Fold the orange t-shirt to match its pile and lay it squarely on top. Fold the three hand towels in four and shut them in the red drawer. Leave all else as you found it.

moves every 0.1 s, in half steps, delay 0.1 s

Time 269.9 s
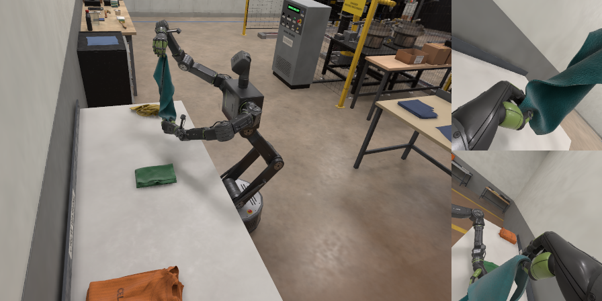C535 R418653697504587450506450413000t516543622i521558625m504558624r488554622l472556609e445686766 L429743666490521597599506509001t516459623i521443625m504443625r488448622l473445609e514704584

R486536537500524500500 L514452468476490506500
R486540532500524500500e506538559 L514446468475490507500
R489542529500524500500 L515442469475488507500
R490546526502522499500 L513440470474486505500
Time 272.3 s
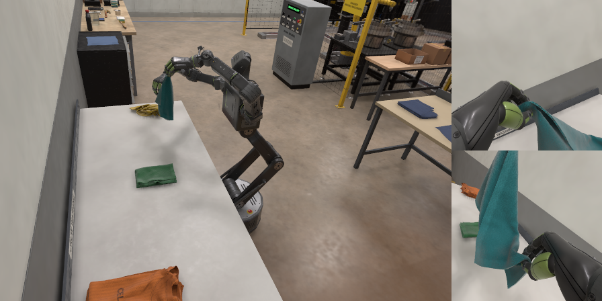C535 R411720704491592463448463423000t515543622i521558625m504558625r488554622l472556609e455721801 L436655645442580516580552530000t515458623i521442625m504443625r488448622l473445609e540656599

R511520475 L502454510491496504500
R510516478499502498500 L502462510493498503500e484490518
R509512481501502497500 L503470507495498502500e481496513
R507510486501500497500 L502480504496498502500e485498511
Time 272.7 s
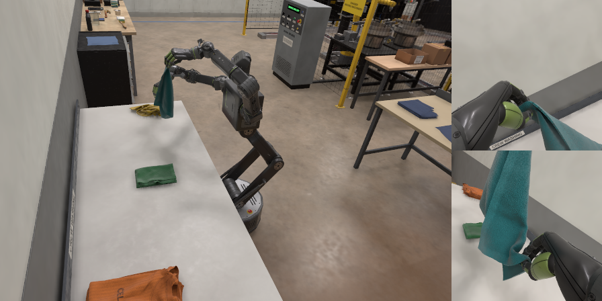C535 R413725698494592462446465423000t515543622i521558625m504558625r488554622l472556609e453723799 L435645647440579508578556528000t515458623i521442625m504443625r488448622l473445609e538652605

R505506491 L501486502496498502500
L503490501
L504494500
R504496498
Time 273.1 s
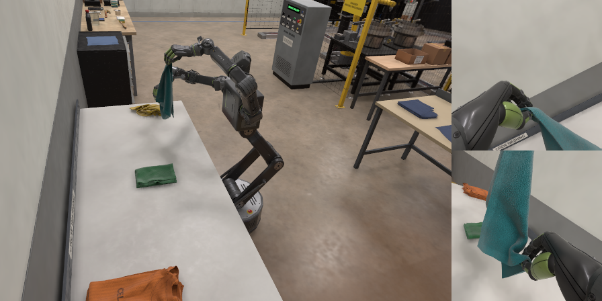C535 R414727696495593463446466423000t515543622i521558625m504558625r488554622l472556609e453724798 L435642647439579505577558528000t515458623i521442625m504443625r488448622l473445609e536651607

hold
hold
R502498499
hold
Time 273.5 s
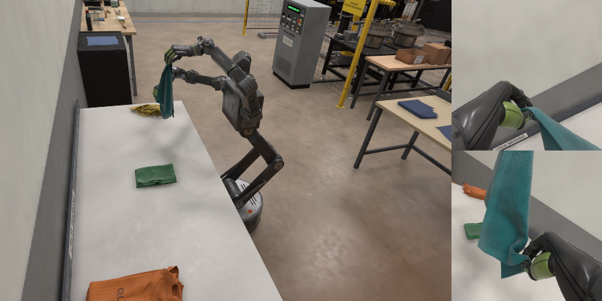C535 R414727696495593463446466423000t515543622i521558625m504558625r488554622l472556609e453724797 L435642647439579505577558528000t515458623i521442625m504443625r488448622l473445609e536651606

R503498497 L505498498
hold
hold
hold
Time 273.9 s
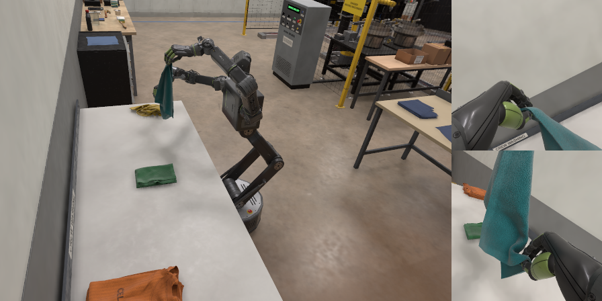C535 R414727696495593463446466423000t515543622i521558625m504558625r488554622l472556609e452724797 L435642647439579505577558528000t515458623i521442625m504443625r488448622l473445609e537652606

hold
hold
R505500496499500498500t502509497
R505504491498500496500t502508497i499493497
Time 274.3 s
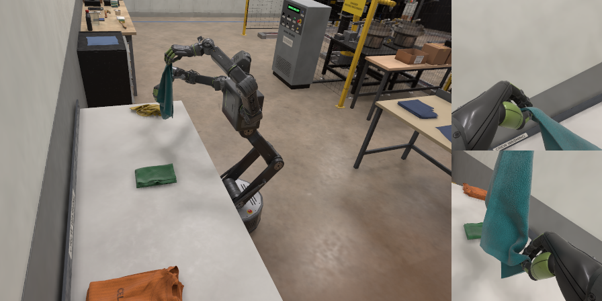C535 R414727696495593463446466423000t515543622i521558625m504558625r488554622l472556609e452724797 L435642647439579505577558528000t515458623i521442625m504443625r488448622l473445609e537652606

R504506489t501504499i499495498m500499500r500501500l500501500
R505506491501502497500t501495501i500500499m500502500r500506500l500506500
R505506491500502496500t501489502i500503500m500503500r500508500l500507500
R507506490t501486502i500506500m500506500r500508500l500507500
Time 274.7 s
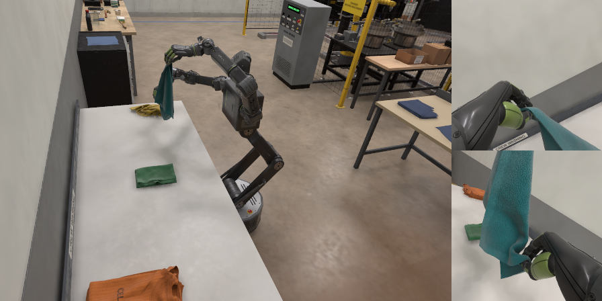C535 R415729694497593462445467423001t514543622i521558625m504559625r488555622l472558609e452725796 L435642647439579505577558528000t515458623i521442625m504443625r488448622l473445609e537652606

R506506489499500498500i500507501r500506500l500506500
R506506489498500496500t500492501i500506501m500505501r500506500l500507500
R505506491t500496500
R505506491501500497500t500495500i500504500m500505500r500505500l500505500
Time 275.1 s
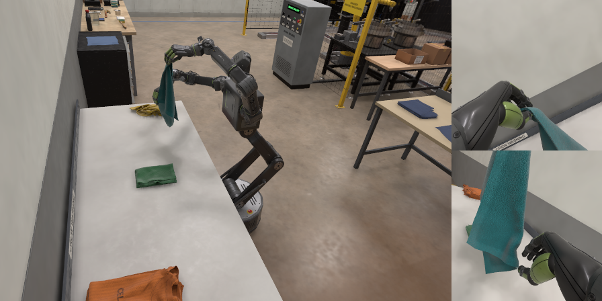C535 R415730692499592462444468424021t515529624i521565625m504565625r488565622l472567609e451726795 L435642647439579505577558528000t515458623i521442625m504443625r488448622l473445609e537652606

R505504491501500497500t500497500
R504502494498502496500t500497500i500504500m500504500r500504500l500503500
R501496502497504493500r500502500
R499486513493504488500t500496500i500504500m500503500r500503500l500504500
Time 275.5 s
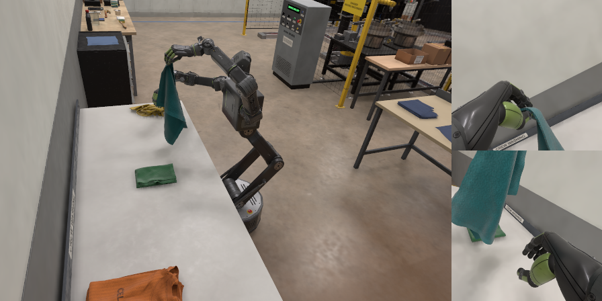C535 R416732691501592461442469424030t515524624i521569625m504570625r488570622l472572609e451726794 L435642647439579505577558528000t515458623i521442625m504443625r488448622l473445609e537652606

R494476527490506482500t500497500
R491474534488510477500t500495500i500504500m500504500r500504500l500504500
R492474536486510473500t500497500
R493478534484510474500t500496500i500503500m500504500r500504500l500504500
